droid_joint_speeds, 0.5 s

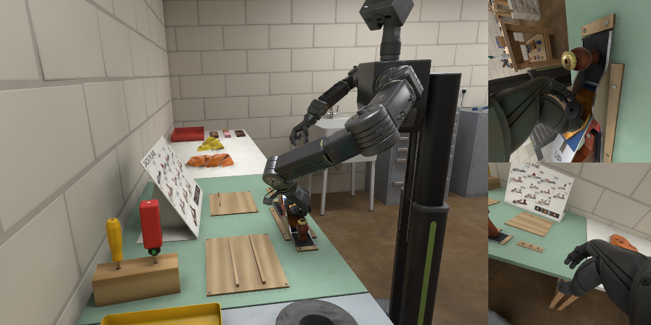R joints 51 101 -84 138 52 -22 58, 347 -282 1027, -3 38 -93, 100 9 0, 32, tips 12 17 104, 20 62 105, 5 62 106, -8 34 56, -18 34 49. L joints 58 65 -90 97 -65 73 -6, 373 244 919, 18 -68 -71, 94 -8 32, 32, tips 13 -16 104, 21 -61 105, 5 -62 106, -8 -35 47, -18 -35 43. Torso joints 844. Base. Camera 381 1232 1357, 15 -95 -27, -99 -14 -3

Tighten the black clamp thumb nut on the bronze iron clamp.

[0.00, 0.01, 0.00, 0.00, 0.01, 0.00, -0.01, 0.59, 0.000, 0.000, 0.000, 0.000, 0.000, 0.000, 0.000, 0.000, 0.000, 0.000, 0.000, 0.000, 0.000, 0.000, 0.000, -0.25, -0.04, 0.00, -0.47, 1.11, 0.06, 0.65, 0.49, -0.001, 0.004, 0.000, -0.002, -0.009, 0.000, 0.000, -0.006, 0.000, 0.000, 0.003, 0.013, 0.000, 0.003, 0.008, -0.001, 0.000, 0.000, 0.000]
